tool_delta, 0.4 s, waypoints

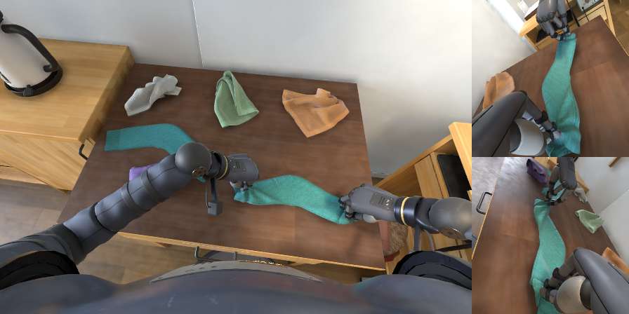R 296 606 150, -2 100 1, -80 -2 61, 0, tips 12 43 124, 21 43 123, 4 53 125, -13 47 122, -28 49 109. L 23 607 229, 2 100 0, -96 2 -28, 0, tips 11 -47 122, 21 -43 123, 2 -54 128, -13 -47 122, -28 -49 109. Base. Head 0 62. Camera 1457, 0 88 47, 100 0 0

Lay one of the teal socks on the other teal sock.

R489505487500500500500t507533483i497486492m501490495r500500500l500500500 L490492486t509471484i498515492m504516492r500499500l500500500
